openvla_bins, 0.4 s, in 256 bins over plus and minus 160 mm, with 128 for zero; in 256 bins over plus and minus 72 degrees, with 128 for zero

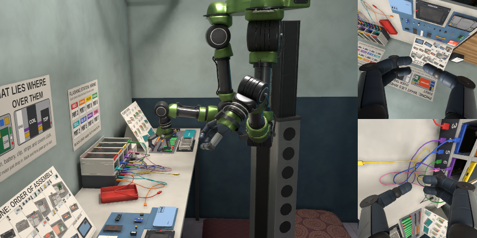R -126 169 1953, -45 84 31, -89 -43 -11, 20, tips 0 -19 130, 12 18 131, -12 18 131. L 72 82 1141, -66 62 43, -13 47 -87, 20, tips 0 19 129, 12 -18 130, -12 -18 131. Base. Camera 735, -3 -97 -23

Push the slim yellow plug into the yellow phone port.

158 152 125 111 184 130 39 128 128 128 128 128 128 128 128 128 128 128 128 128 128 128 41 128 128 128 128 128 128 128 128 128 128 128 128
